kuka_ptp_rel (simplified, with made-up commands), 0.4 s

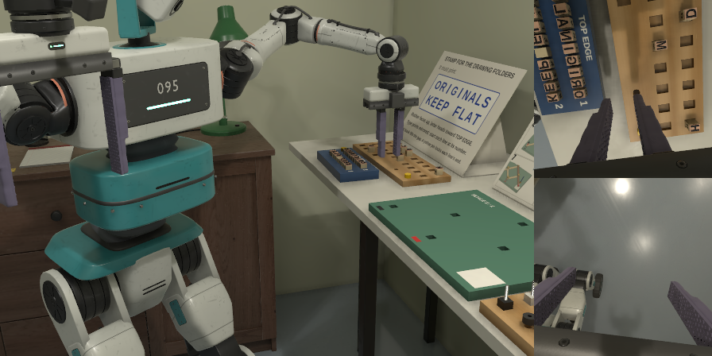R joints 153 52 -131 91 -55 102 -150, 417 -344 287, 0 0 -100, 0 -100 0, 128. L joints 52 115 -62 104 103 -79 -42, 253 595 67, 0 1 -100, 55 83 1, 30. Torso joints 303. Base. Camera 1031 -629 500, -67 67 -33, 71 70 -3

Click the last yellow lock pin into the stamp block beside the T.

R: PTP_REL {A1 0.05, A2 0.06, A3 0.00, A4 0.07, A5 -0.01, A6 0.01, A7 0.02}
L: PTP_REL {A1 -2.71, A2 -11.53, A3 7.87, A4 -5.56, A5 -4.67, A6 -5.33, A7 6.19}
